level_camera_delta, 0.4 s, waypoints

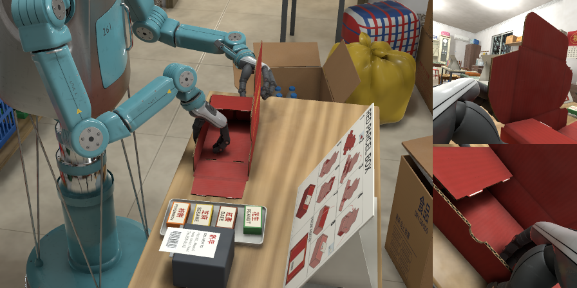R -26 999 1500, -19 98 1, 98 19 -4, 31, tips 15 24 125, 21 70 125, 4 71 125. L 104 937 1662, -18 52 -84, -85 35 39, 48, tips 14 -16 124, 21 -80 126, 4 -78 125. Base. Camera 1020, 0 55 83, 100 0 0

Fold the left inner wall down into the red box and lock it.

R498512498499500503508t500503499i500522501m500502501 L496496496502475507476t501490499i500508499m500506500 B500500500
